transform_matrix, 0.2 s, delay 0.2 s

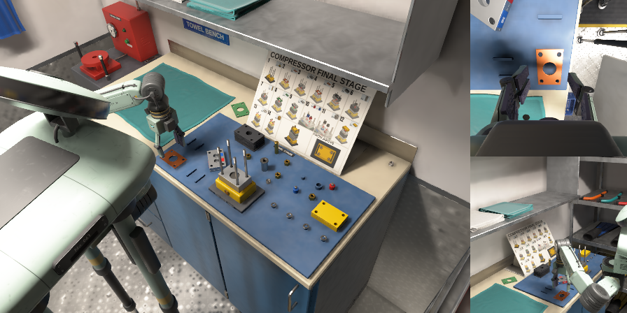R 492 71 78, 0 0 -100, -97 26 0, 70. Base. Camera -163 -631 912, 59 40 -70, 48 -87 -9
matrix: -0.258 -0.966 -0.002 0.492 -0.966 0.258 -0.002 0.071 0.002 0.002 -1.000 0.078; gripper: 0.070
base: 0.000 0.000 0.000

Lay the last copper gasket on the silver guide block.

matrix: -0.258 -0.966 -0.002 0.491 -0.966 0.258 -0.001 0.071 0.001 0.001 -1.000 0.052
